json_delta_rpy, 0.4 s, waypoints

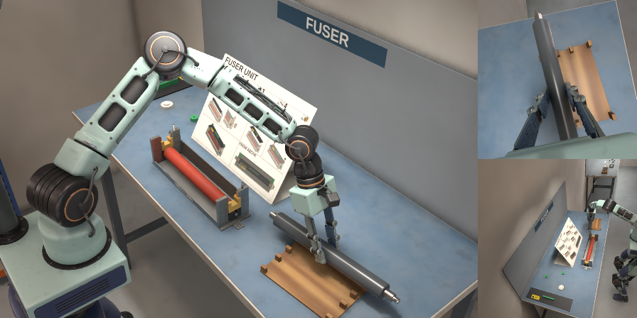R 520 -288 69, 4 -34 -94, -99 -12 0, 38. Base. Camera -149 -879 1013, 46 65 -61, 81 -59 -2

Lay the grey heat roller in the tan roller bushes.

{"arm": {"position": {"x": -8.0, "y": 44.0, "z": 77.6}, "rotation": {"roll": -0.2, "pitch": -1.5, "yaw": -5.1}, "grip": 0.22}, "base": {"forward": -0.1, "left": -0.1, "turn_left": 0.0}}
